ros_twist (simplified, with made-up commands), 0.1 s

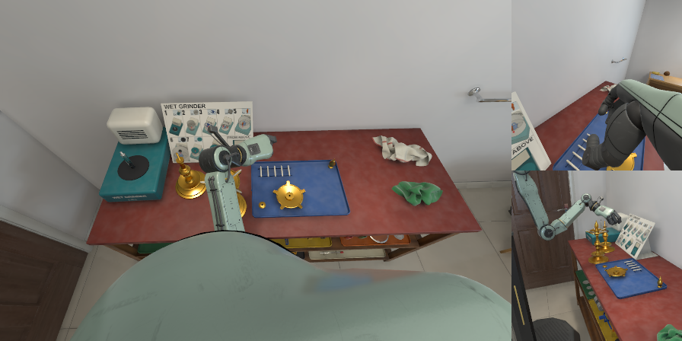R 571 -243 295, 48 -24 -84, -13 -97 20, 26, tips 21 24 130, 22 86 130, 8 52 89, -13 49 79. Base. Head -23 57. Camera 94 -28 939, 50 -22 -84, -40 -92 0

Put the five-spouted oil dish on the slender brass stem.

twist: {linear: {x: -0.135, y: -0.135, z: -0.131}, angular: {x: 0.04, y: 0.12, z: -0.22}}
gripper: {position: 0.027}
thumb: {thumb_x: 0.000, thumb_y: 0.000, thumb_z: 0.000}
index: {index_x: 0.000, index_y: 0.000, index_z: 0.000}
middle: {middle_x: 0.000, middle_y: 0.000, middle_z: 0.000}
ring: {ring_x: 0.000, ring_y: 0.000, ring_z: 0.000}
cmd_vel: {linear: {x: 0.000, y: 0.000}, angular: {z: 0.00}}
head: {pan: 0.00, tilt: 0.00}
